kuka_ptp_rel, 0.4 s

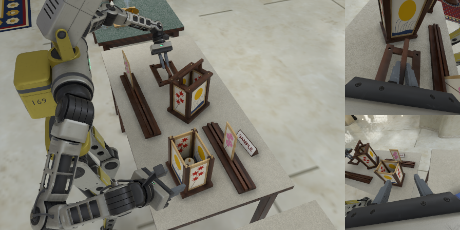R joints -37 42 77 120 -74 88 -38, 283 -452 1101, 71 41 -57, 50 -87 1, 60. L joints 67 55 -99 48 -32 73 -116, 475 365 851, 5 -72 -70, -100 -7 0, 14. Torso joints 460. Base. Camera 162 -877 1860, 18 65 -74, 96 -27 0

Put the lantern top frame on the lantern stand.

L: PTP_REL {A1 11.45, A2 9.12, A3 1.27, A4 16.67, A5 -6.59, A6 1.20, A7 14.06}
L: GRIP(0.3)
